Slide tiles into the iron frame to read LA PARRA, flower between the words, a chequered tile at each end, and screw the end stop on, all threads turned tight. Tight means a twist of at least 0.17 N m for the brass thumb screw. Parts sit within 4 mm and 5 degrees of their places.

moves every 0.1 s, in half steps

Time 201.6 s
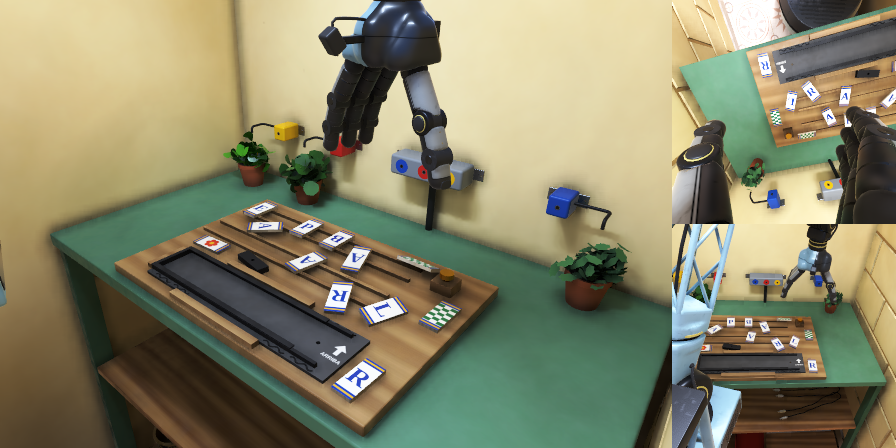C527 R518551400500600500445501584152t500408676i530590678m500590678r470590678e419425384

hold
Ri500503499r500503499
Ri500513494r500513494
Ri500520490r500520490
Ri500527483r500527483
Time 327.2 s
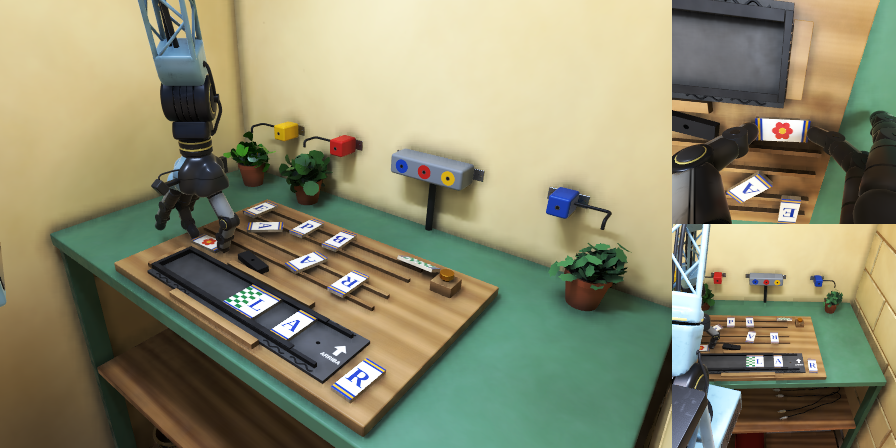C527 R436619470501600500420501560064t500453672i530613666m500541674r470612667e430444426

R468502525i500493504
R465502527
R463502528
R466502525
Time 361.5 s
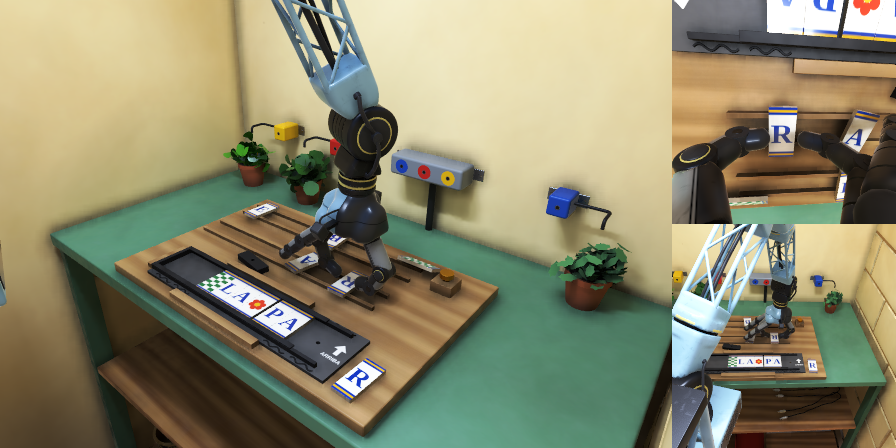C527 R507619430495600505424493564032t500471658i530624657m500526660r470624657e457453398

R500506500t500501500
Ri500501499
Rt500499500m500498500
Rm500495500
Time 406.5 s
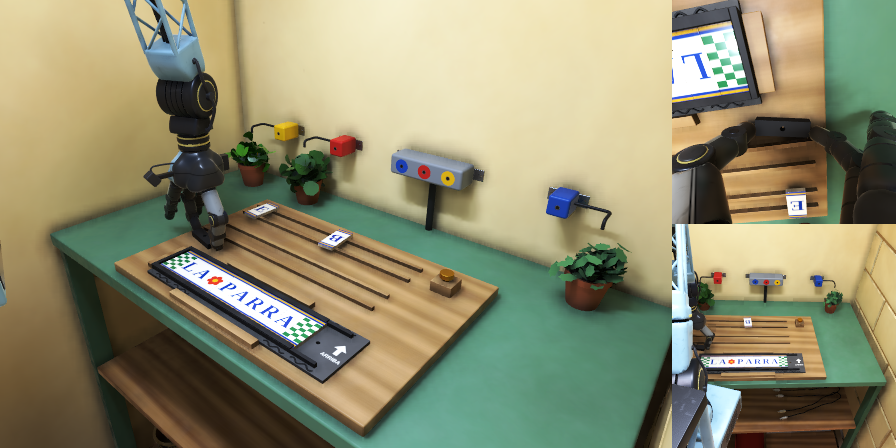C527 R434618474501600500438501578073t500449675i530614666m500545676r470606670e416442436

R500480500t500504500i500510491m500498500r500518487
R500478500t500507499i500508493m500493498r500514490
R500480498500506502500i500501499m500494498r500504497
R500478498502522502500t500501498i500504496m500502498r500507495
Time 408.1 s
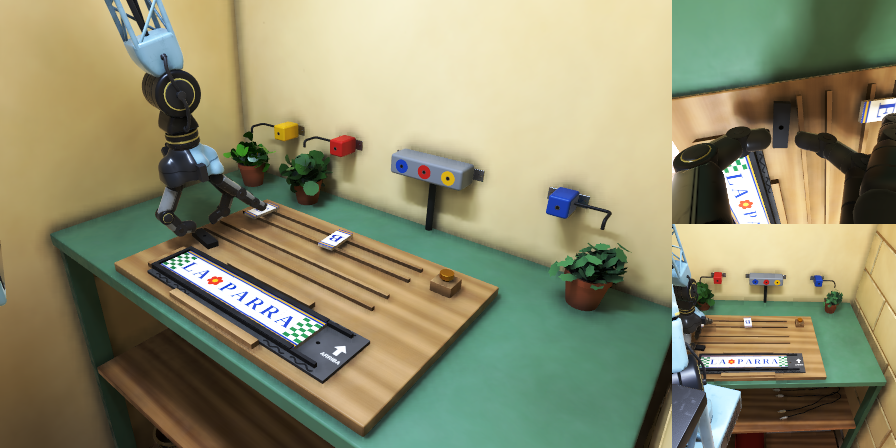C527 R434615473508599507578489562027t500473657i530622659m500523659r470620661e399438441

Rt500499500i500501499r500503497
R500500500t500501500i500498501m500497500r500503498
Rt500502501i500501499m500500501r500504496
R502502500t500502500i500500501m500498500r500503497
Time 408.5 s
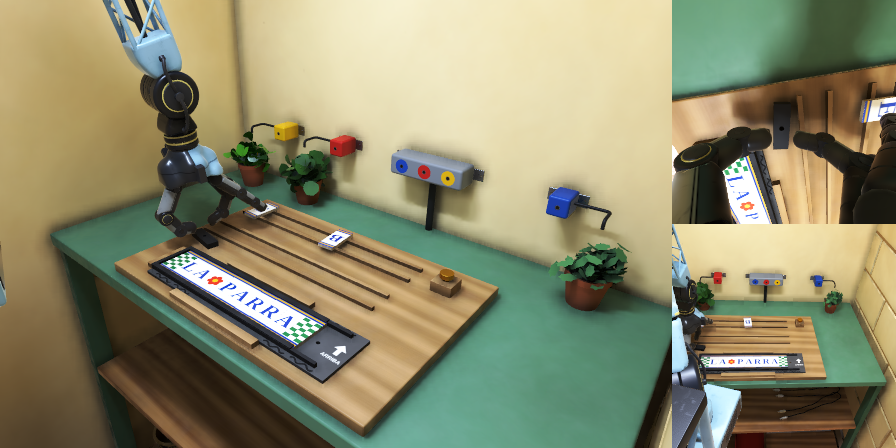C527 R434615473509599507578489562025t500473658i530623658m500522660r470623659e399439442

R502508498t500502500i500503498m500502500r500503497
R502516498t500501500m500501500
R500522498
R500522500t500502500m500499500
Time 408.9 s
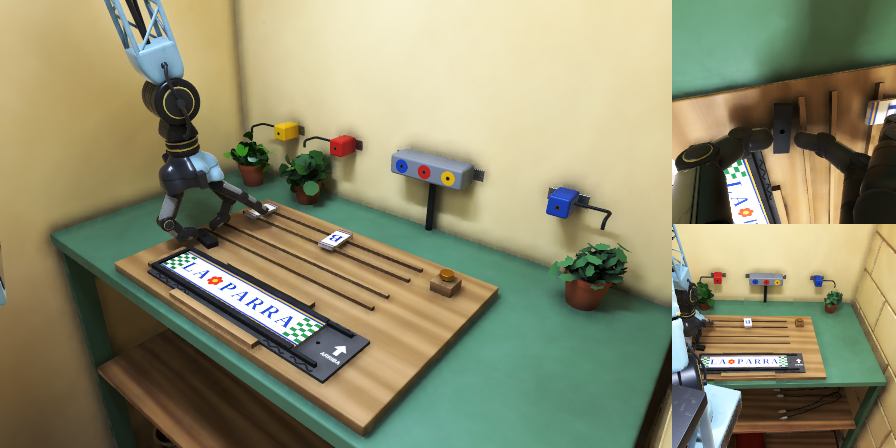C527 R434619473509599507578489562025t500474658i530625657m500522660r470625657e401441443

R500518500t500501500r500500501
R502510500t500503499i500498502m500495499r500496503
R500504500t500500499i500499500m500499500r500499501
R500502500t500502499i500499501m500497499r500499501
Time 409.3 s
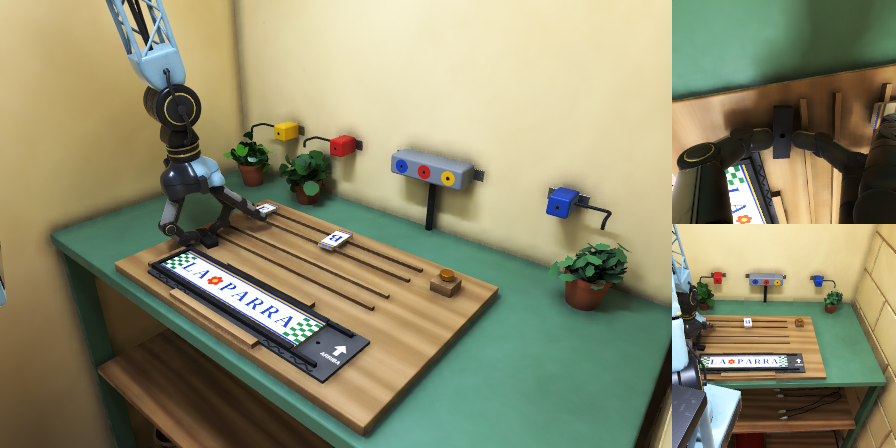C527 R434621473509599507578489562020t500476657i530622659m500520659r470620661e403442445

Rt500501501i500502498m500501501r500505496
Rt500503501i500503497m500497501
Rt500499501m500496501
Rm500495500r500502498
Rt500502499m500498498r500501499
Rt500504498i500501499m500496497r500499501
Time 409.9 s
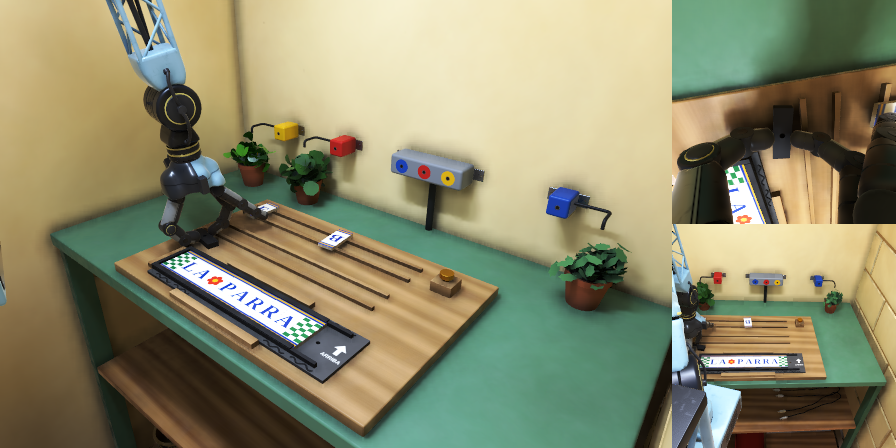C527 R435621473509599507577489562017t500477658i530621660m500517660r470622659e403442445

Ri500499501m500497498r500497502
Rt500504499i500498502m500496499r500497503
Ri500498502r500497502
Rr500495504
Ri500498501r500495504
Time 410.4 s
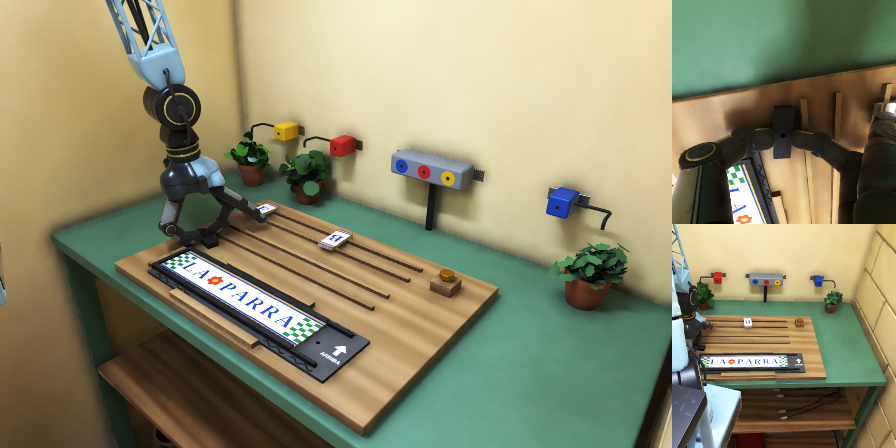C527 R434621473509599507577489562017t500478658i530617664m500518660r470616664e403442445

Rr500495504
R500500500
R500496500i500503498r500499500
R500492500m500495498
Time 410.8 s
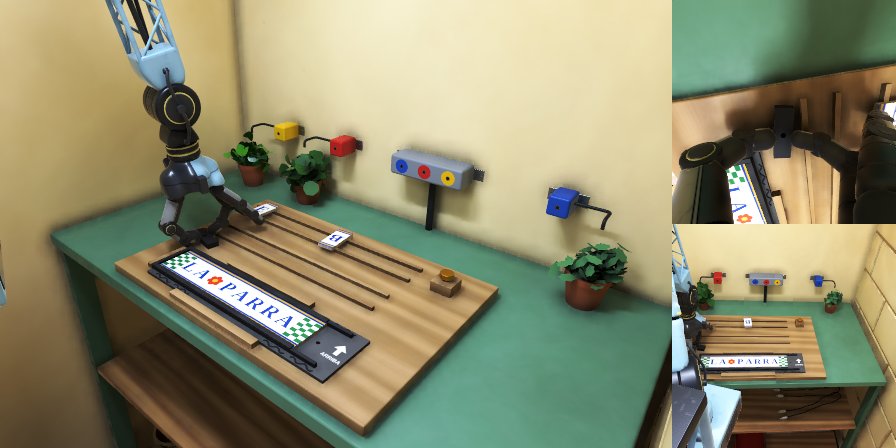C527 R434620473509599507577489562016t500478658i530613667m500518660r470612667e403442444

R500486500t500504498m500494497r500499501
R503482495500502500500i500500499m500493497r500494504
R511480486500506500500t500505498i500498502m500492496
R525478469500514502500t500506498i500496503
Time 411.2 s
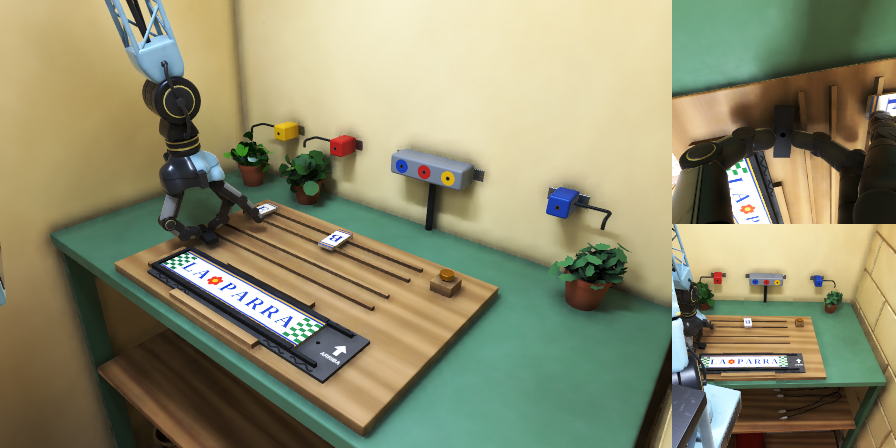C527 R436617471509599507579489560016t500478658i530614666m500518660r470607670e402440442

R541476449498524502500t500506497i500492505r500494503e503482473
R555478428498534502500i500493504m500491496r500493504
R566488412498544500500i500495503r500493504
R577496402498548500500i500494504r500494503
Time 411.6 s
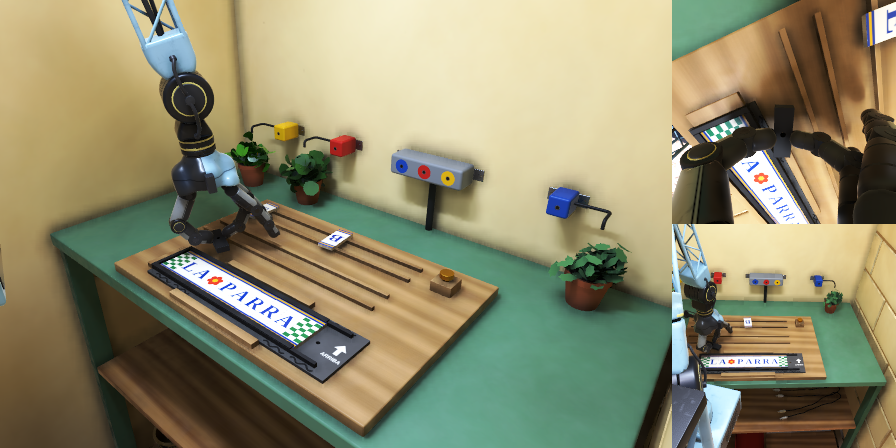C527 R447614456509600504592490538016t500478658i530606671m500518661r470600674e405437436

R580500399498550502500i500493504
R578500397498550502500i500496502r500497501
R578500397500550502500r500497501
R576498400500548500500i500498501
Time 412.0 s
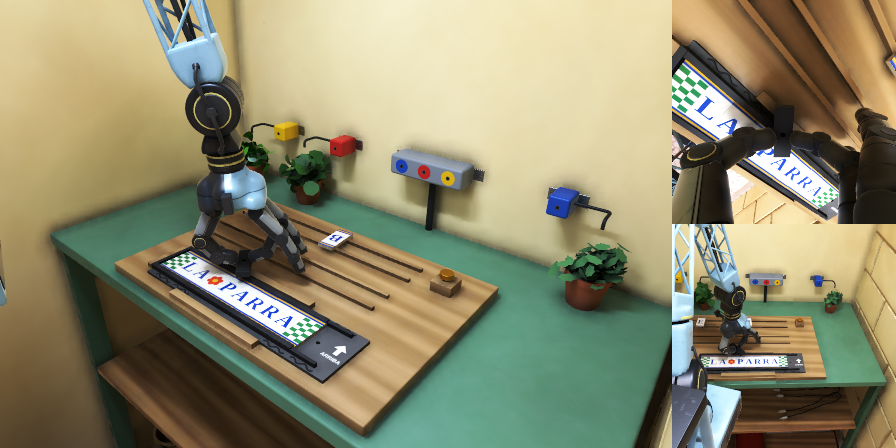C527 R463614435508600501600492503016t500478658i530601674m500518661r470595676e417437427

R578498399498548500500
R578498399498548502500
R578500399498550502500
R578500397500550500500e546518483
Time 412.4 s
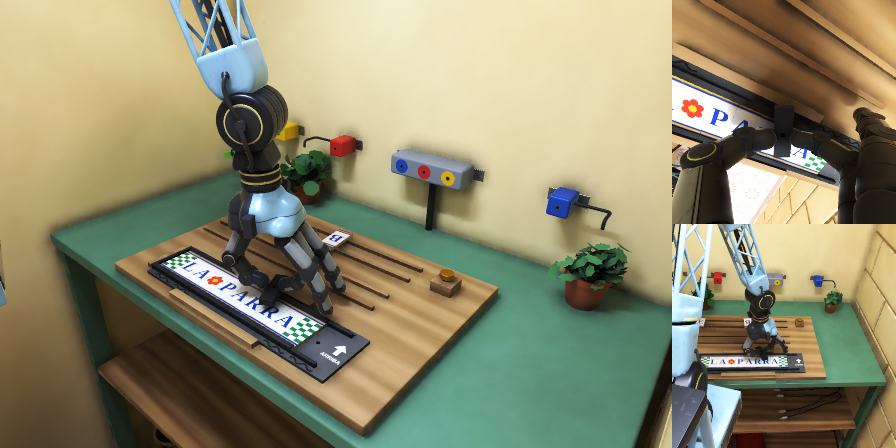C527 R478614414506600498595494468016t500478658i530599675m500518661r470595676e427439421

R577498402500548500500e546520485
R570498407500544500500e546524483
R563500416500540500500
R549500438500530500500
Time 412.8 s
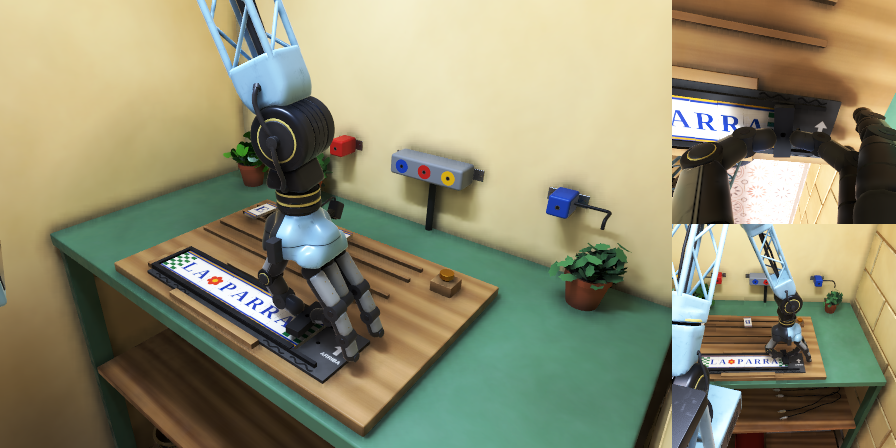C527 R492614396504600497581495441016t500478658i530599675m500518661r470595676e436443417

R533498459498520500500
R518498478498510500500
hold
hold
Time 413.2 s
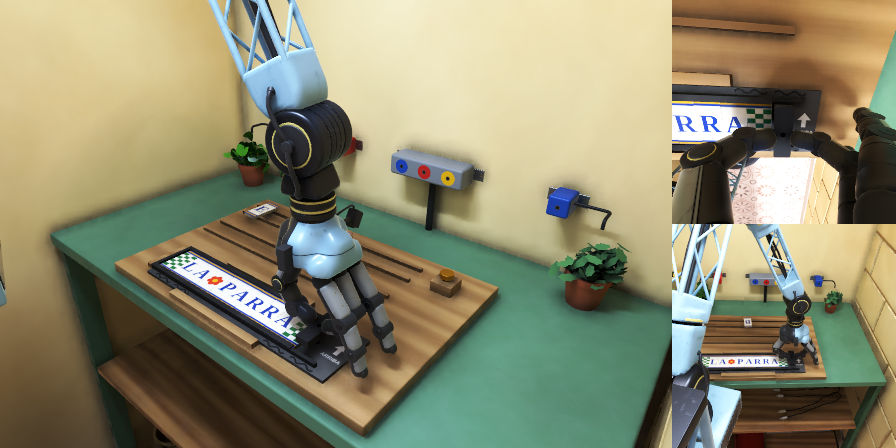C527 R495614392504600497577495436016t500478658i530599675m500518661r470595676e440445416

R500498500500500498500
hold
hold
R498508502506500497500t500505497i500499500m500492495
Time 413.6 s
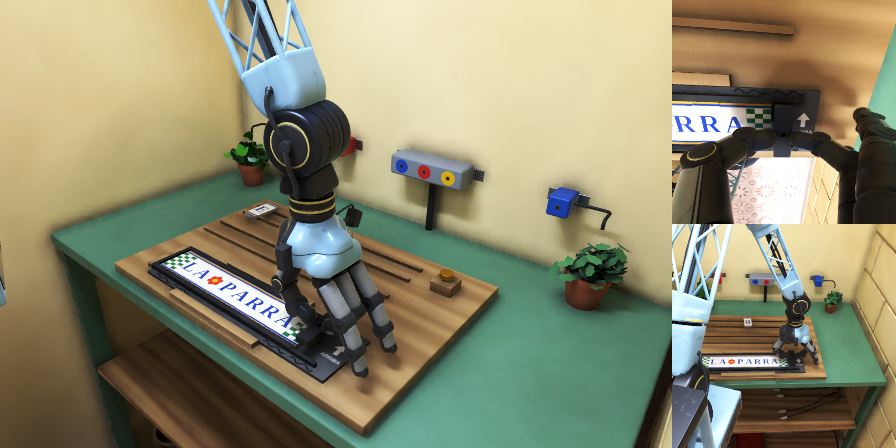C527 R495614392505600497577494436016t500478658i530598675m500518661r470595676e439445416

R496514503511500492500m500492496
R498514498i500499500
R498510498i500497501m500493496
R498506500t500505498
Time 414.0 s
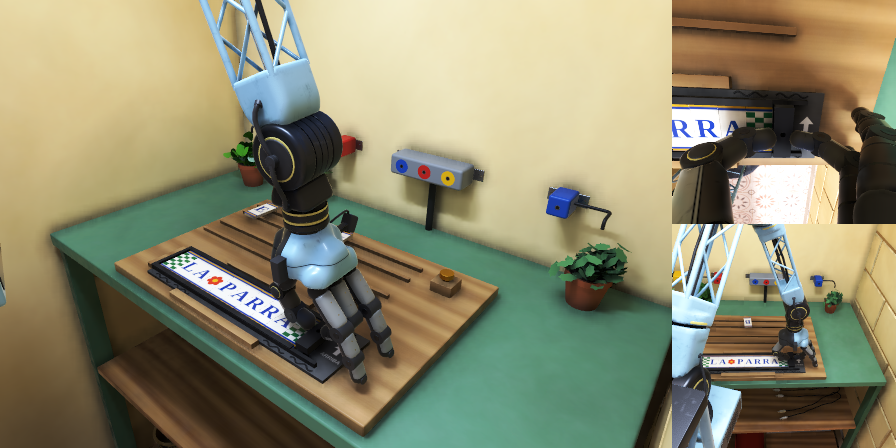C527 R495617392508600501576494436016t500478658i530596676m500518661r470595676e442444409

R497504496
R497506496498500502500
R498508500493500505500
R500508502491500508500
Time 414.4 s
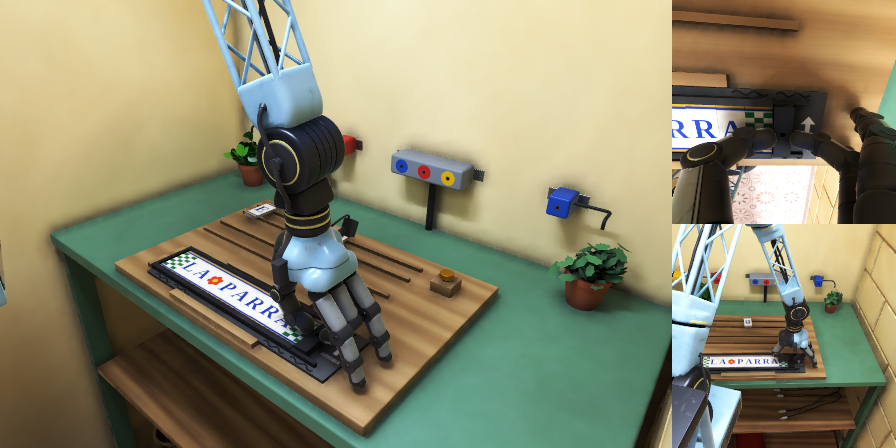C527 R495618392506600498576494436016t500478659i530595676m500518661r470595676e443446411

R502504502493500505500
R502502500
hold
hold
Rt500503498m500495497
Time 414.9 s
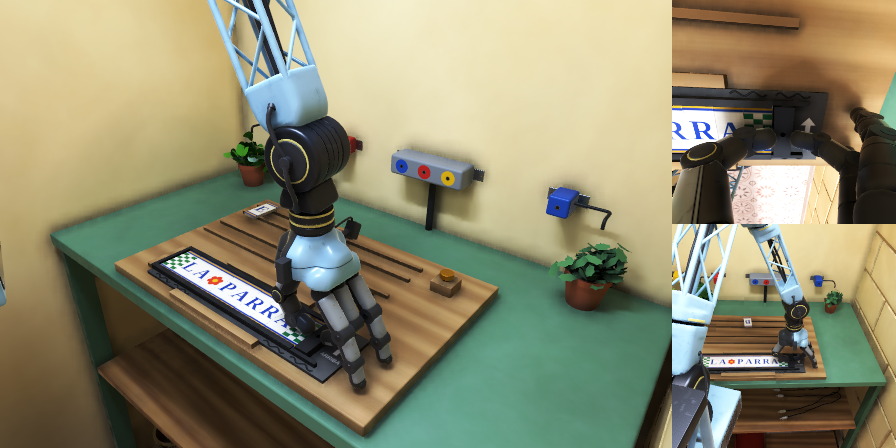C527 R495619392504600496577495436016t500478659i530595676m500518661r470595676e443448416

R500498500t500501499m500498499
R500496500t500499500m500501500
R500492500
R500482502t500499500m500502500
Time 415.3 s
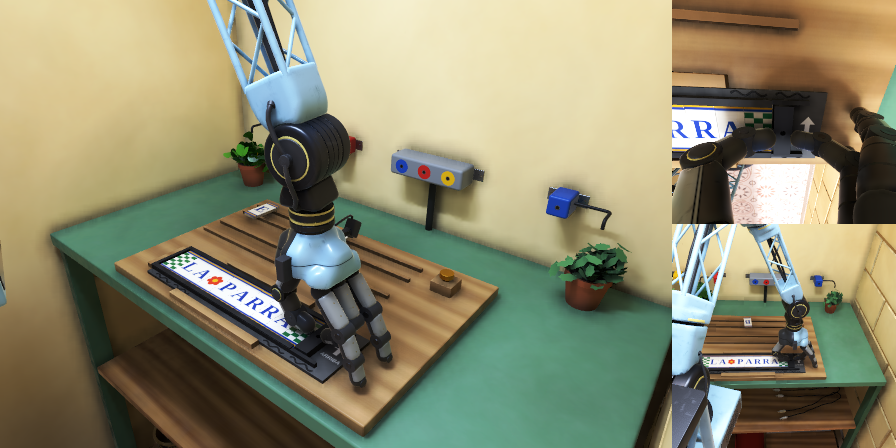C527 R495618392504600496577495436017t500478659i530595676m500518661r470595676e442448417

R501472504t500497500i500511494m500504500r500511494
R505464507t500494500i500519489m500507500r500517491
R508462509t500495499i500520488r500517490
R511466512i500518488m500504499r500515490
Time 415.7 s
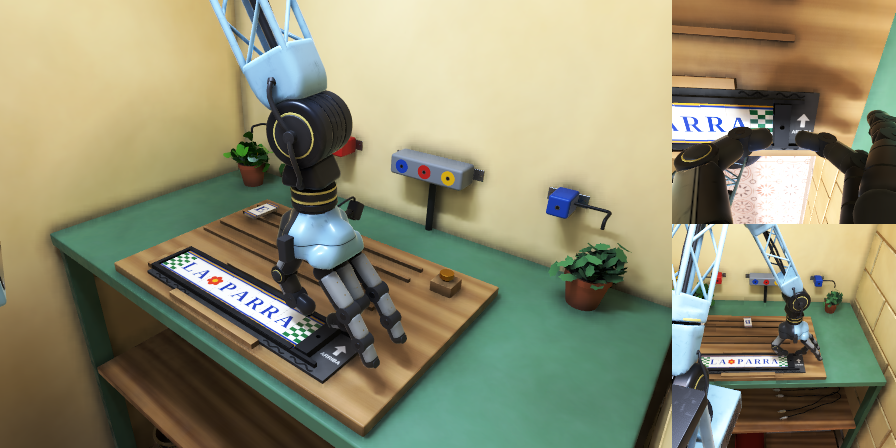C527 R496610393504600496577494436028t500473658i530614665m500525661r470612667e437444418

R511474514i500511492r500513491
R508486509i500507494r500510492
Rr500506495
R500500500
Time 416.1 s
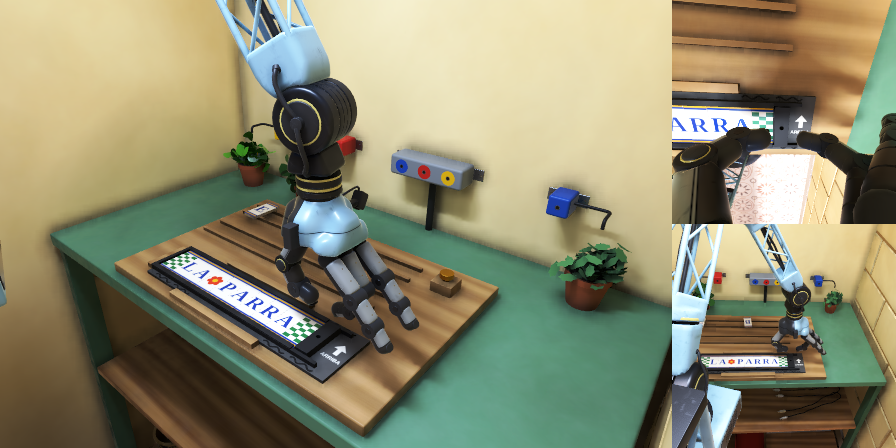C527 R497608395504600496577495436030t500472657i530624658m500526660r470624658e435443419

hold
Rt500500501i500501499m500500501
Rt500493508m500507507
Rt500476518m500527518
Rt500455519m500549518
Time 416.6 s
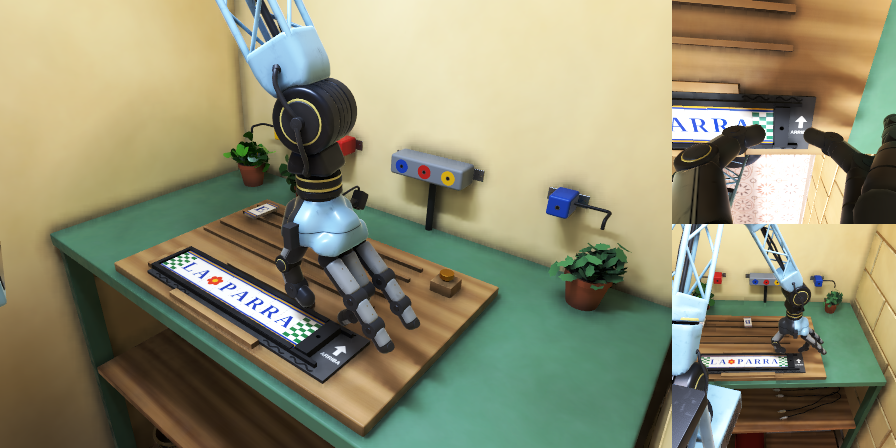C527 R497608395504600496577495436063t500457671i530625657m500544675r470625657e435443420

Rt500450511m500553509
Rt500462502
Rt500477497m500517497
Rt500488497
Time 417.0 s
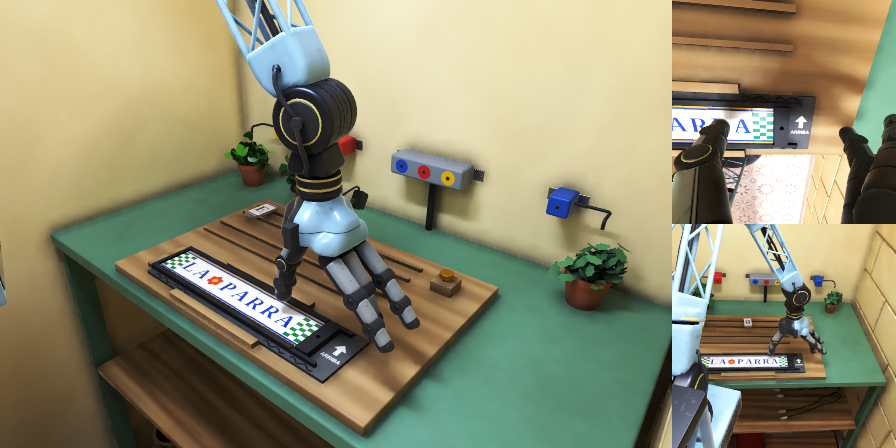C527 R497608395504600496577495436152t500411677i530625657m500589678r470625657e435443420

Rm500502499
R500498500500498500500t500500499m500499500
R505496503500490500500t500505500m500495500
R509496506500478500500t500508500m500492500
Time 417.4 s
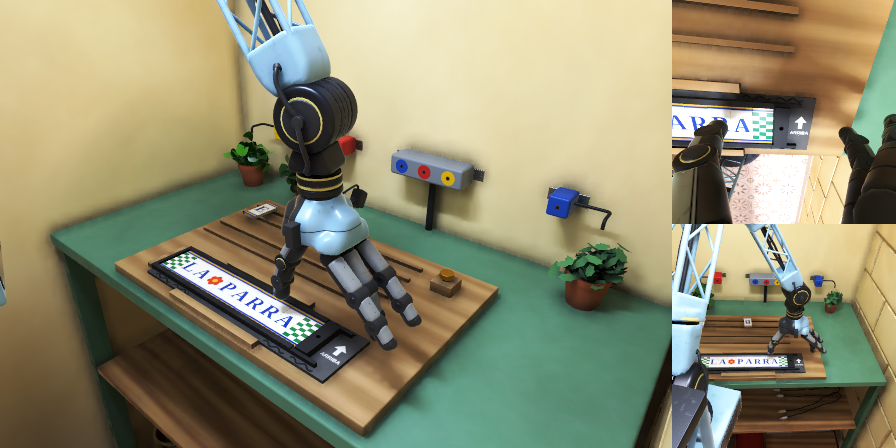C527 R498607395504600496579495440151t500412676i530625657m500586678r470625657e435443419

R521498512500456500500t500509500m500490500
R530498519500434502500t500510500m500490500
R538500525500414502500t500509499m500490499
R542500528500402502500t500507499m500490499e527502462
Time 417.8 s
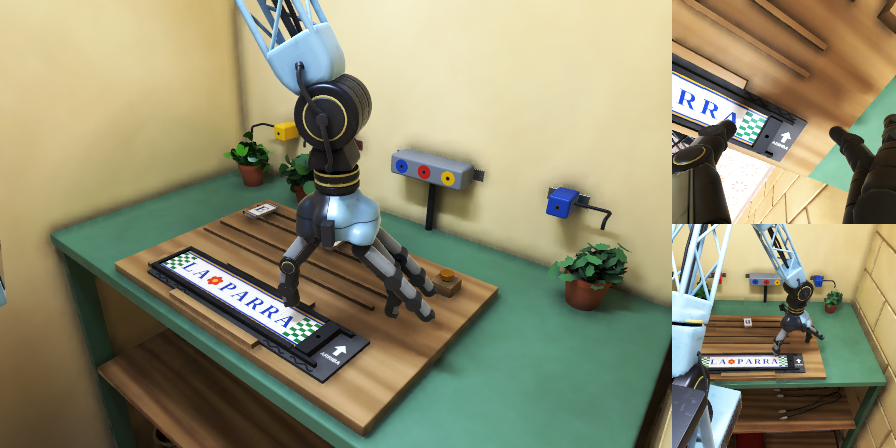C527 R504607399504600498599495486125t500424676i530625657m500572678r470625657e438443414

R545500530500396502500t500506500m500490500e529506460
R547500532502396502500t500506500m500490500e532508457
R549500531502396500500t500507500m500489501e534510455
R548498529502396500500t500508499m500489500
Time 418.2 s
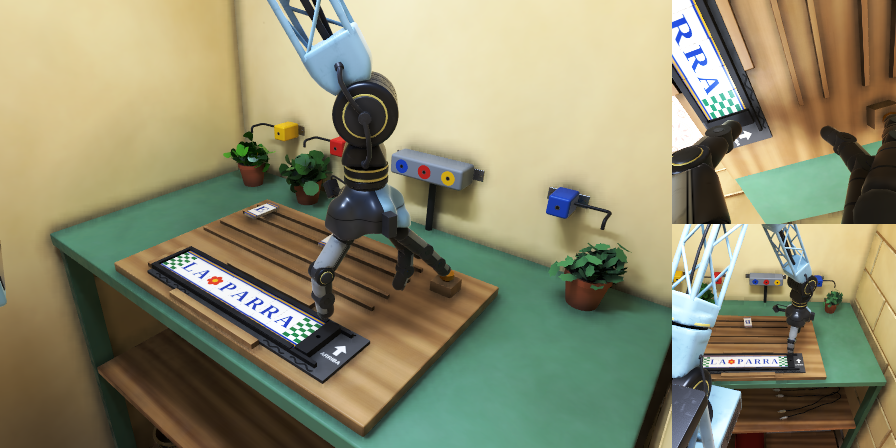C527 R514607406504600501582497557105t500431676i530625657m500560678r470625657e444444406

R546498530500396500500t500508500m500489500
R546500530500398500500t500508500m500489500
R545500532500398502500t500509500m500489500
R547500532500396500500t500509500m500488500
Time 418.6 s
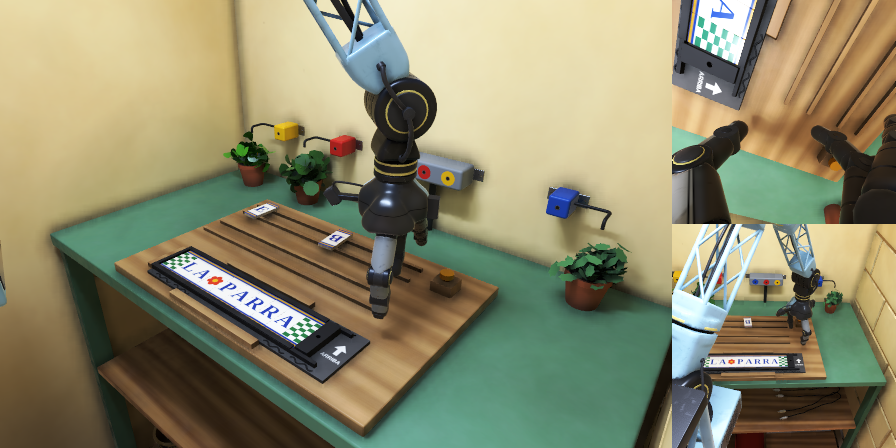C527 R524607412501600502521498598083t500440676i530625657m500546678r470625657e451448398

R547500532500396500500t500509500m500488500
R547500532500396500500t500509500m500488500
R547500532500396500500t500509500m500489500e536530475
R545500532500396498500t500510500m500495500
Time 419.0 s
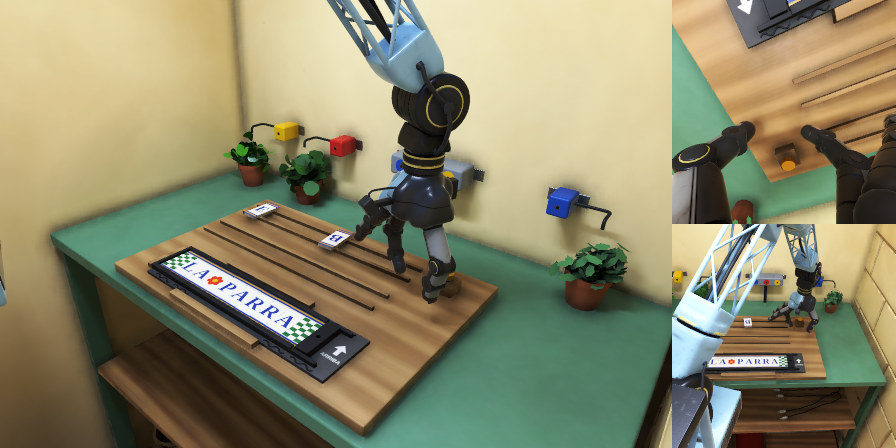C527 R533607418499600501448499586058t500450676i530625657m500532678r470625657e459454391

R545500532500396498500t500511500m500495500
R547500532500396498500t500512500m500496500
R546502530500396498500t500512500
R545500532500398498500t500512500
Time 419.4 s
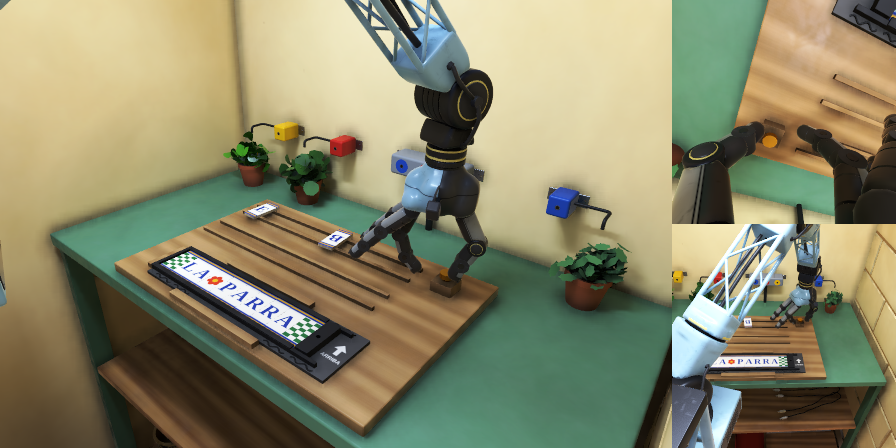C527 R543607425500600500404500527041t500463676i530625657m500528678r470625657e466461385

R540500529500408498500t500505499i500498502m500492498r500499501
R535500524502422498500t500501500i500500501m500499500r500500499
R524500518502444500500t500503500m500502500r500500499
R514500509500466500500r500501499
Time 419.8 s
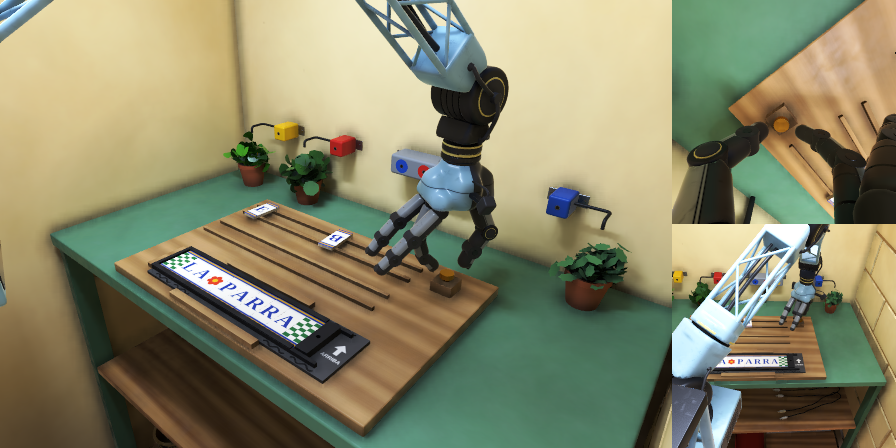C527 R549607429500600500403500477035t500468676i530624657m500526678r470624657e472468380

R507500505500484498500
Ri500501499
hold
hold
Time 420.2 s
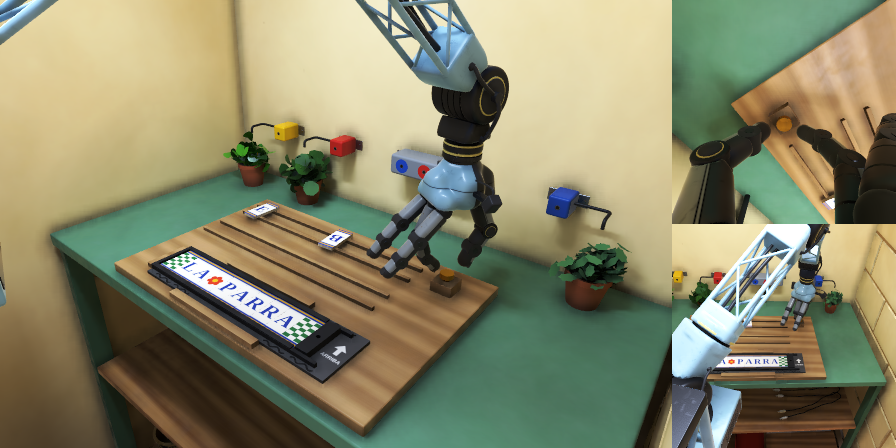C527 R550607430501600499404501473034t500470676i530623658m500528678r470625656e472469380

R498510500i500502498
R498518500
R498524500
R500522502t500502500i500502498m500499500
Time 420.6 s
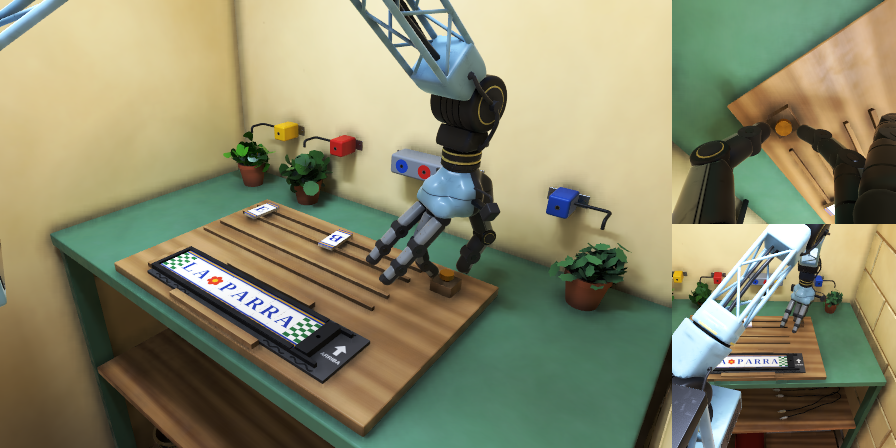C527 R550611430501600499404501473034t500470676i530623659m500528678r470625657e473470380

R500516502t500501500
R500512500t500504499i500501499m500494499r500497502
Rt500502500i500502498m500499500r500500501
Rm500499500
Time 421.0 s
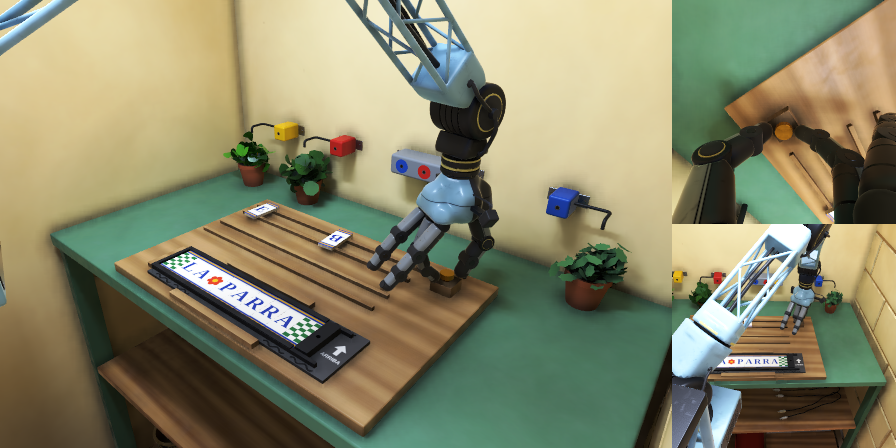C527 R550613430501600499404501474029t500473676i530621660m500525677r470624657e474472381

Rt500504499i500501499m500495499r500498502
Rt500507498i500497502m500490497r500493506
Rt500510497i500494505m500487496r500493506
Rt500508498i500493505r500492506
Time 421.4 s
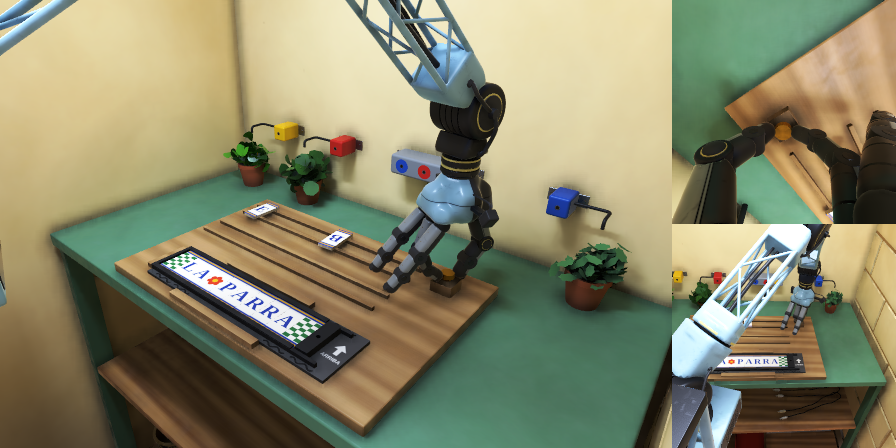C527 R550613430501600499404501474020t500476675i530615666m500520676r470618663e474472381

Rt500508498i500495503m500490497r500492506
Rt500508498i500496503m500489497r500492506
Ri500492505r500492505
Rm500488496r500492505
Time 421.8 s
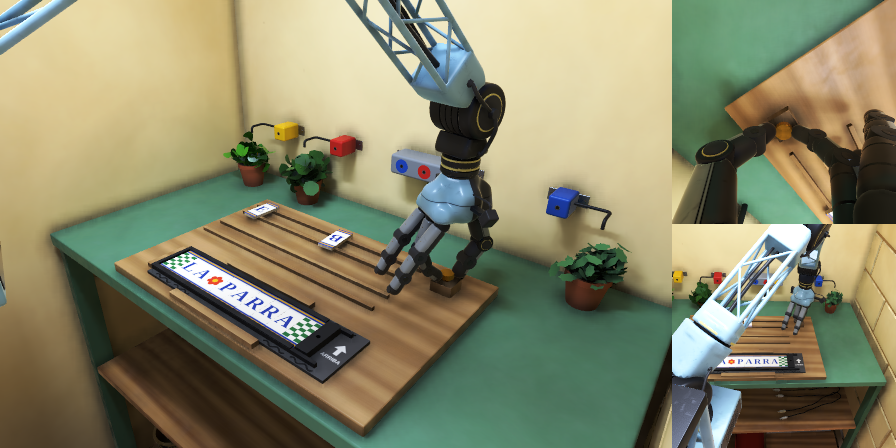C527 R550613430501600499404501474019t500477675i530607671m500520677r470608670e474472381

Rt500508498i500496502r500492505
Ri500496502r500492505
R500496500i500496502
R500490500i500495502r500497501
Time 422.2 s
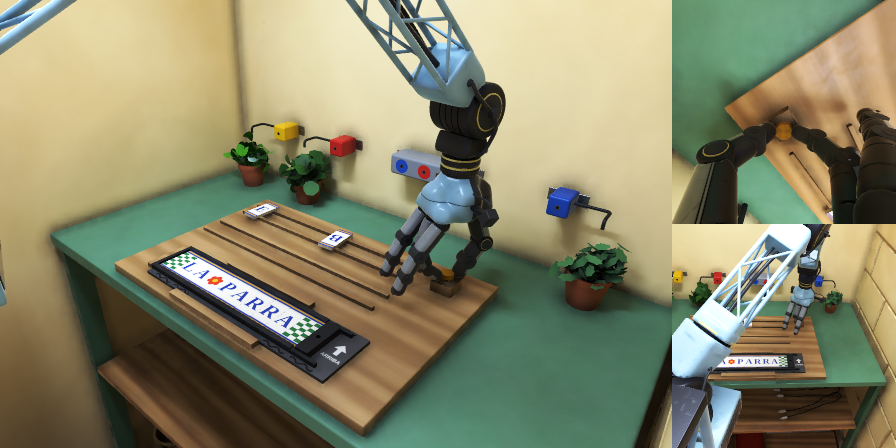C527 R550612430501600499404501474019t500477675i530601674m500520677r470599675e474472381

R500480500
R500474500i500496502r500499500
R500472500i500496502r500497501
R498474500
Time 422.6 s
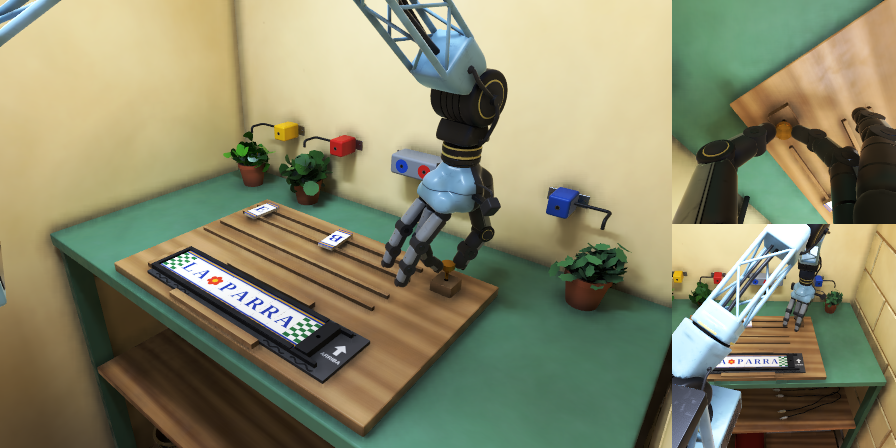C527 R550607430501600499404501474019t500477675i530596676m500520677r470597675e473469380

R491482494
R476490482500500502500
R455496466500498502500
R434498452500496500500e464452474
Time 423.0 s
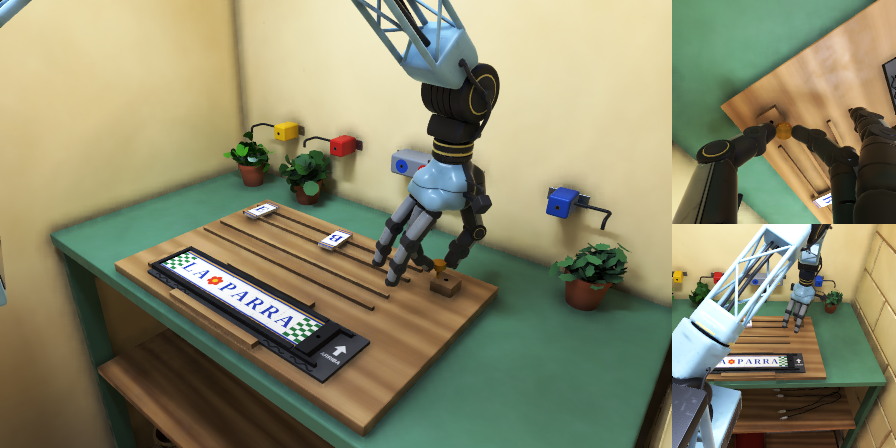C527 R543606425500600500404500473019t500477675i530595676m500520677r470596676e470465377

R411500438500496500500e454440470
R399498430500496500500
R392498425500494502500
R391498423500494502500
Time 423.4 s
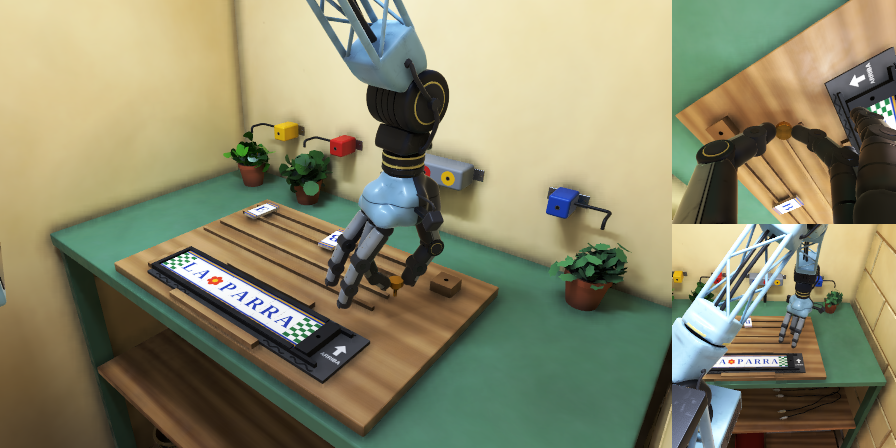C527 R522606411501600500405501469019t500477675i530595676m500520677r470596676e459452371

R392500425500496502500
R394500427500496502500
R404500433498496502500e454464452
R418498443498496502500e465478437
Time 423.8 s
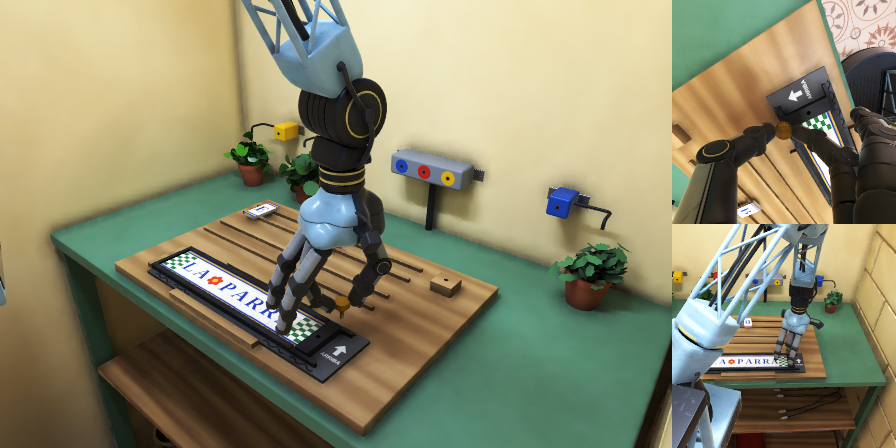C527 R501606397501600500406501466019t500477675i530595676m500520677r470596676e448442363

R443500458e478490439
R466500474500498502500e489498453
R486500491e497502474
Re500502488
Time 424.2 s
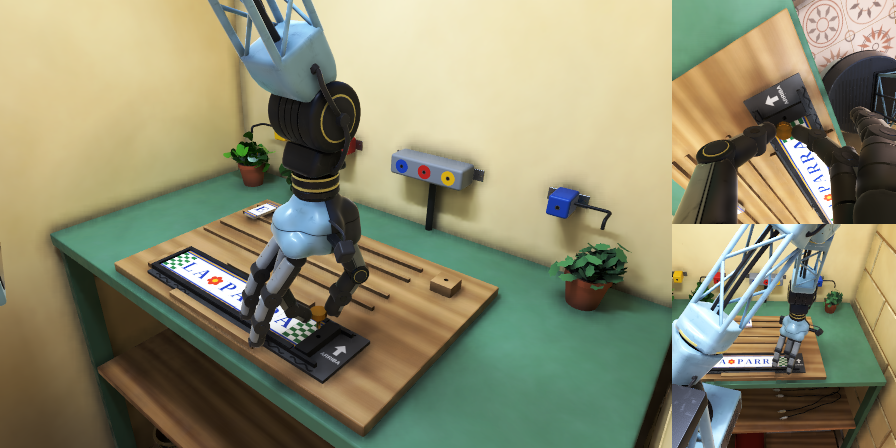C527 R495606392501600500406501465019t500477675i530595676m500520677r470596676e444441353

R498500500
hold
R500500500
R500504500
R500510500
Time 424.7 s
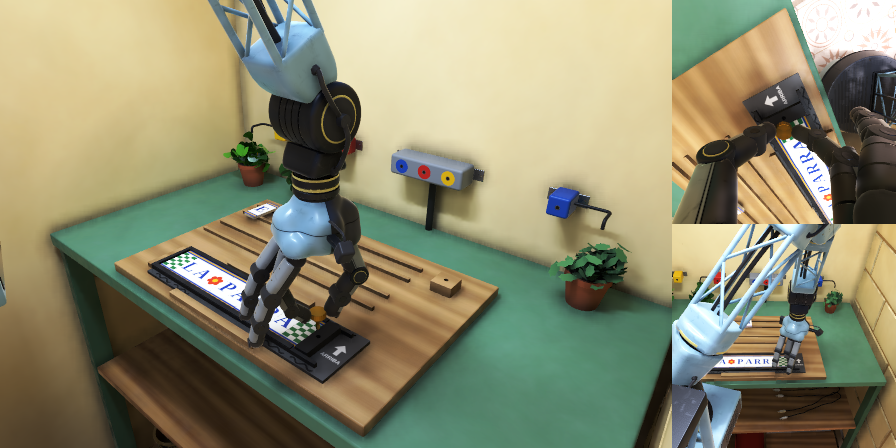C527 R495606392500600500406500465019t500477675i530595676m500520677r470596676e444441353

R500514500
R500514500
R500510500
R498506500
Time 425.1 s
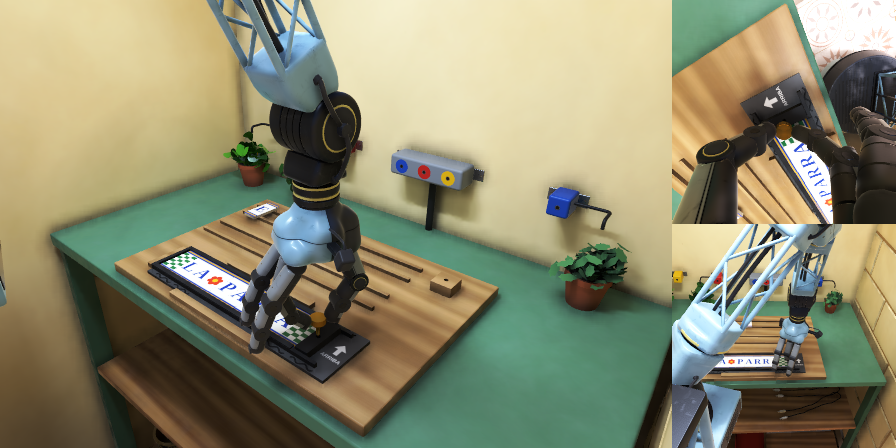C527 R495609392500600500406500465019t500477675i530595676m500520677r470596676e446443353

R498504500
R500504500
R500504500
R500506500
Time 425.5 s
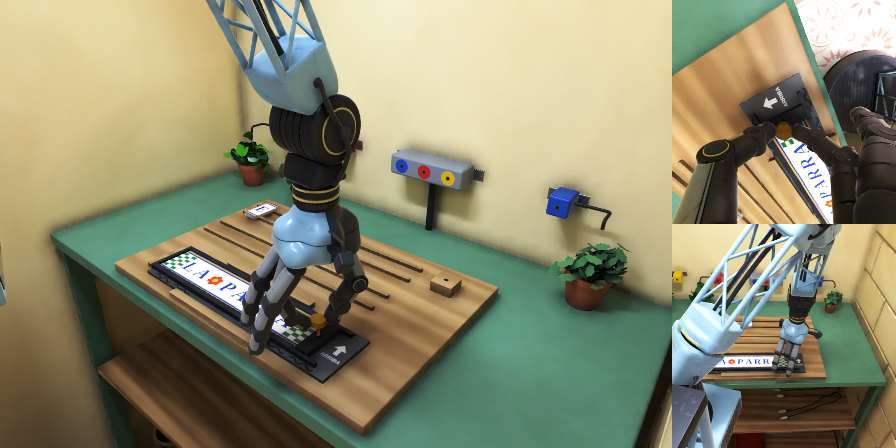C527 R495609392500600500406500465019t500477675i530595676m500520677r470596676e447443354

hold
hold
R500498500
R500490500
